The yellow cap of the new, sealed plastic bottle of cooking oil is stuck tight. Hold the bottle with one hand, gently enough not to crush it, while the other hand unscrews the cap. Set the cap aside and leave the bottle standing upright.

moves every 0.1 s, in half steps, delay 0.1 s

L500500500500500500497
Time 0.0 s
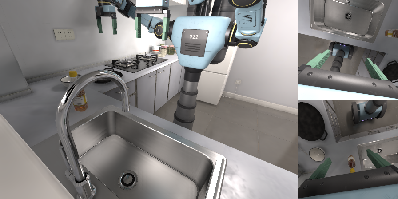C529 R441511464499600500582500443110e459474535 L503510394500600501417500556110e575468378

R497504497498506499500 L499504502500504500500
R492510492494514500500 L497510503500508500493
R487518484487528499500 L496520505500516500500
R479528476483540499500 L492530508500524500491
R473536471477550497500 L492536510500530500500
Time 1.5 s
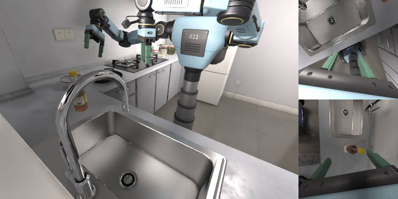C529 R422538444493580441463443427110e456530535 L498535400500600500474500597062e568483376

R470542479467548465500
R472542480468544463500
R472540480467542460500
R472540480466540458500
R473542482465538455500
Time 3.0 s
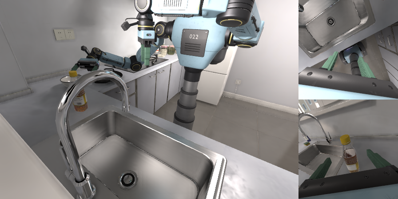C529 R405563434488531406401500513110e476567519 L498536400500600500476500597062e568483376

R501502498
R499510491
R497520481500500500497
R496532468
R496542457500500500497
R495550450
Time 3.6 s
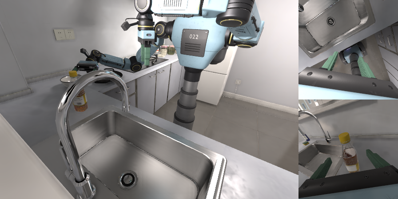C529 R405568429488531406401500512104e475568514 L498536400500600500476500597062e568483376

R494552448500502500496
R495550450
R495546455
R496536464
R497526475500500500500
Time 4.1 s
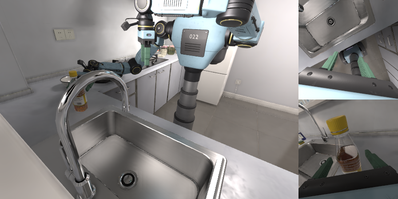C529 R404581415488531406401500513100e475569503 L498536400500600500476500597062e568483376

R498512488
hold
hold
R502502501500500500497
hold
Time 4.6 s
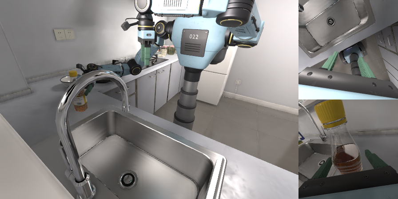C529 R403584413488531406401500513100e475570502 L498536400500600500476500597062e568483376

R500500500500500500497
R500498500500500500497
R500498500500500500497
R500500500500500500497
R500500500500500500497
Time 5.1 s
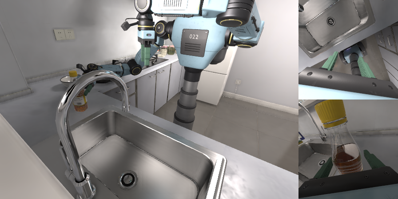C529 R404584413488531406401500513091e475570502 L498536400500600500476500597062e568483376

R500500500500500500497
R500500500500500500497
R500500500500500500497
R500500500500500500497
R500500500500500500497
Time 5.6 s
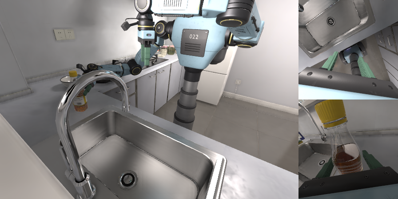C529 R404584413488531406401500513085e475570502 L498536400500600500476500597062e568483376

R500500500500500500497
R500500500500500500497
R500500500500500500497
R500500500500500500497
R500500500500500500497
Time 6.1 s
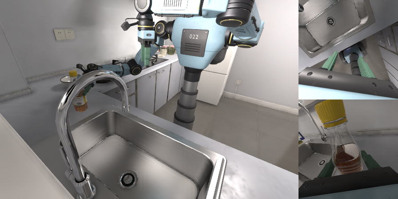C529 R404584413488531406401500513076e475570502 L498536400500600500476500597062e568483376

R500500500500500500497
R500500500500500500497
R500500500500500500497
R500500500500500500497
R500500500500500500497
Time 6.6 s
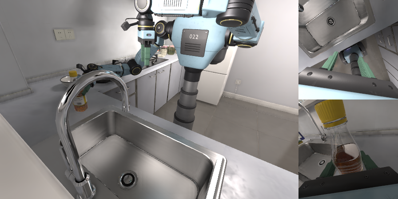C529 R404584413488531406401500513069e475570502 L498536400500600500476500597062e568483376

R500500500500500500497
R500500500500500500497
R500500500500500500497
hold
R500500500500500500497
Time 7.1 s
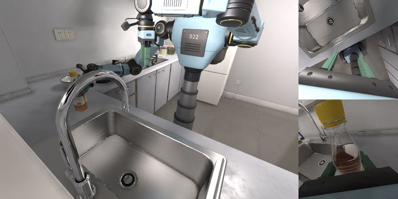C529 R403584413488531406401500513064e475569502 L498536400500600500476500597062e568483376

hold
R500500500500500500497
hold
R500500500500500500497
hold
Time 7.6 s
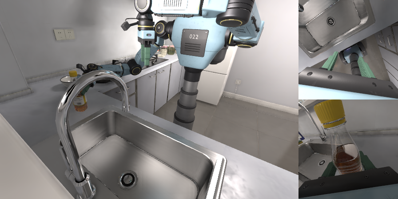C529 R403584413488531406401500513062e475569502 L498536400500600500476500597062e568483376

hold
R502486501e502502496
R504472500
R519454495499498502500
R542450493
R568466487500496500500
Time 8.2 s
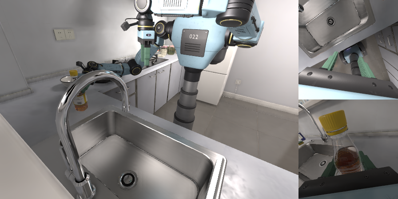C529 R406577412488531406401499512065e476570504 L497536400500600500476500597062e568483376

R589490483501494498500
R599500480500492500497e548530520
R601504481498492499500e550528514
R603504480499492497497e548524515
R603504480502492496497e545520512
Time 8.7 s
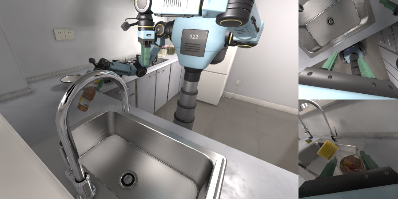C529 R431574408493530405400498507076e489577510 L497536400500600500476500597062e568483376

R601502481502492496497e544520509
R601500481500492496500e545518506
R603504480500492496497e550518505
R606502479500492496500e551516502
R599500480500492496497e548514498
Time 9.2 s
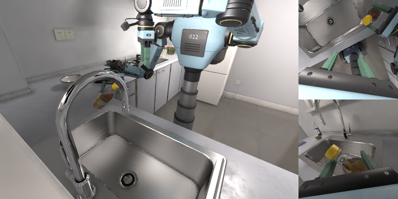C529 R456575403498531405400498501073e499581512 L497536400500600500476500597062e568483376

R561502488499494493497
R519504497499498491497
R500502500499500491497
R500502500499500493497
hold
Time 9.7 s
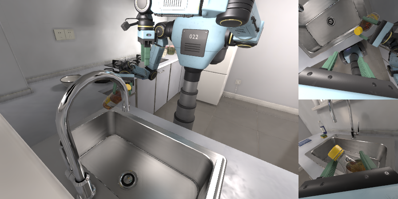C529 R469574400502531405400497497068e505583512 L497536400500600500476500597062e568483376

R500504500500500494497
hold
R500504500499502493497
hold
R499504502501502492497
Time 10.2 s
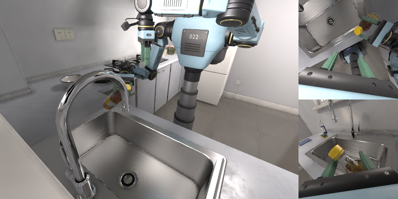C529 R469574400502531405400496497066e505583512 L498536400500600500476500597062e568483376

hold
R500500500500500500500
hold
R498500499499502497497
hold
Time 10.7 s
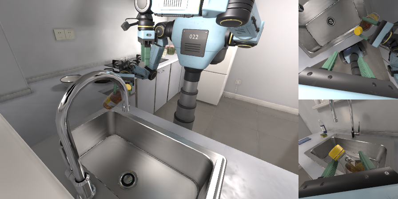C529 R469574400502531405400494496064e505583512 L498536400500600500476500597062e568483376

R499502502500500494497
hold
R500504500500502496497 L496506500503500503500
R500504500500502496500 L492512499505498509497
R502504501500502494497 L487522499511496515500
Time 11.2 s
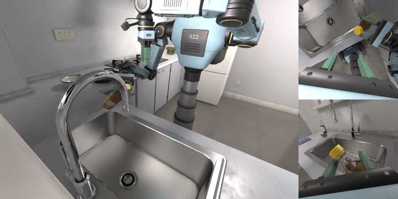C529 R469574400502531405400494496062e505583512 L497536401498600501476498597062e569485375

L481528499515496521500
L478534500516496524500
L477536499517498527500
L475536498519498527500
R500504500 L476536496519498527496
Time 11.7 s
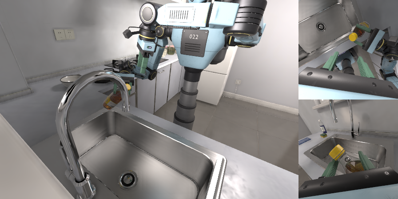C529 R469574400502531405400494496062e505583512 L492544400479597513475482595059e574492368

L476536496516500528500
L477536499515500528500
L477536499515502528500
L477534497515504528500
L477532497515504528500
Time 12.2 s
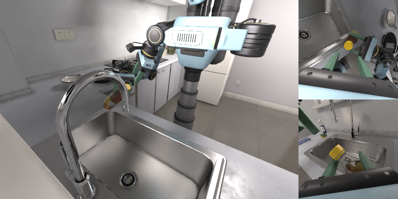C529 R469574400502531405400494496062e505583512 L485555400453584529483459590055e583510361

L479530498513502527497
L484526498509502521500
L490518498505502513500
L494510498503502508500
hold
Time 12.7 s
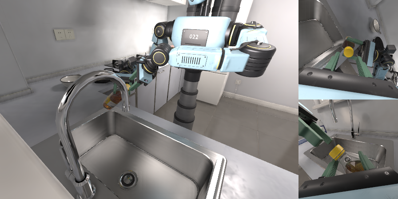C529 R469574400502531405400494496062e505583512 L480561399440571537494450586052e586520360

hold
hold
hold
hold
L491506505
